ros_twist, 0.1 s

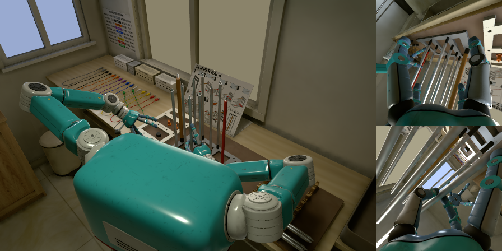R 404 110 188, 58 82 0, -82 58 0, 5, tips 0 -9 122, 97 0 107, 0 9 122, -97 0 108. L 377 321 191, 23 -72 -66, 9 69 -72, 126, tips 0 73 123, 73 0 123, 0 -73 123, -73 0 123. Base. Camera -363 -321 946, 69 40 -61, 48 -88 -3

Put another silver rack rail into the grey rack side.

right_twist: {linear: {x: 0.000, y: -0.002, z: -0.026}, angular: {x: 0.00, y: 0.00, z: 0.00}}
right_gripper: {position: 0.000}
right_thumb: {thumb_x: 0.000, thumb_y: 0.000, thumb_z: 0.000}
right_index: {index_x: 0.000, index_y: 0.000, index_z: 0.000}
right_middle: {middle_x: 0.000, middle_y: 0.000, middle_z: 0.000}
right_ring: {ring_x: 0.000, ring_y: 0.000, ring_z: 0.000}
left_twist: {linear: {x: 0.000, y: 0.000, z: 0.000}, angular: {x: 0.00, y: 0.00, z: 0.00}}
left_gripper: {position: 0.126}
left_thumb: {thumb_x: 0.000, thumb_y: 0.000, thumb_z: 0.000}
left_index: {index_x: 0.000, index_y: 0.000, index_z: 0.000}
left_middle: {middle_x: 0.000, middle_y: 0.000, middle_z: 0.000}
left_ring: {ring_x: 0.000, ring_y: 0.000, ring_z: 0.000}
cmd_vel: {linear: {x: 0.000, y: 0.000}, angular: {z: 0.00}}
